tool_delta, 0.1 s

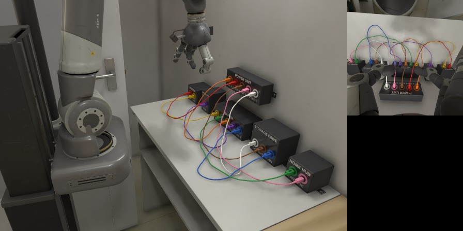R 90 336 992, 8 100 4, -43 0 90, 45, tips 0 -35 158, 30 125 156, 0 33 160, -30 125 157. Camera 648, 0 47 88, 100 0 0

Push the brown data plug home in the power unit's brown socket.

done
